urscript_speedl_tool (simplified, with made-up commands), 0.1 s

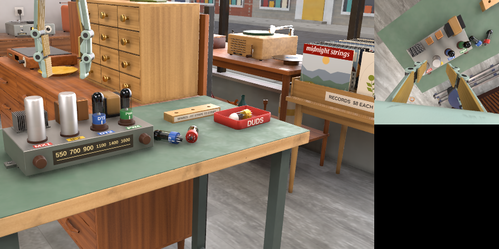R -268 170 915, 0 100 1, 100 0 -4, 70. Camera 393, 1 31 95, 100 -2 0

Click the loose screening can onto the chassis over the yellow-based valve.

speedl(in_tool([0.001, -0.002, -0.154, 0.00, 0.00, 0.00]), a=5)
rq_move(151)
